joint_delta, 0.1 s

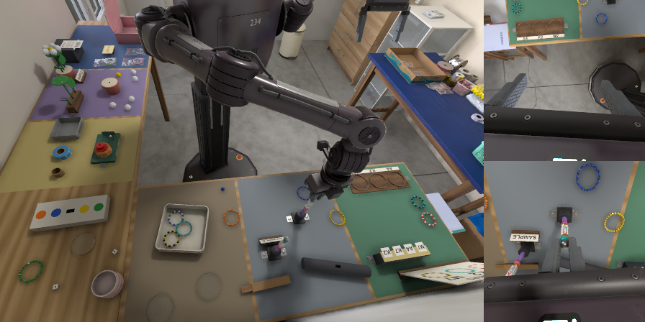R joints 98 -9 -112 45 -79 22 158, 581 35 191, 0 0 -100, 22 97 0, 12. L joints 62 137 -26 128 -78 48 -100, 284 422 456, 41 -14 -90, -48 -88 -8, 110. Torso joints 778. Base. Camera 705 -348 794, -46 33 -82, 48 87 8

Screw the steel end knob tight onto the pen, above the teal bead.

R500499498498501501498515 L499499501500500500501500 B500500500
